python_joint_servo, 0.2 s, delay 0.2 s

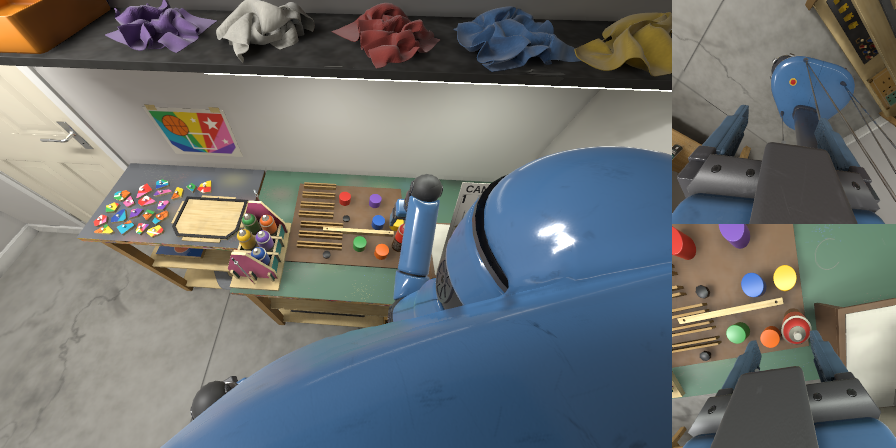R joints 38 1 121 2 -111 -6, 373 -442 1047, 16 -9 -98, -53 -85 -1, 70. L joints 3 -42 122 0 -80 0, 172 220 885, 0 0 -100, 5 -100 0, 94. Torso joints 829. Base. Head -28 58. Camera 91 -33 1741, 47 -25 -85, -47 -88 0
right.servo_j([0.672, 0.011, 2.115, 0.026, -1.946, -0.096])
right.gripper.move(0.070)
left.servo_j([0.048, -0.732, 2.131, 0.000, -1.401, 0.001])
left.gripper.move(0.094)
torso.move(0.829)
base.move(0.000, 0.000, 0.000)
head.move(-0.487, 1.012)

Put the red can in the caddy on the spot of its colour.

right.servo_j([0.729, 0.039, 2.078, 0.028, -1.945, -0.152])
head.move(-0.489, 1.011)
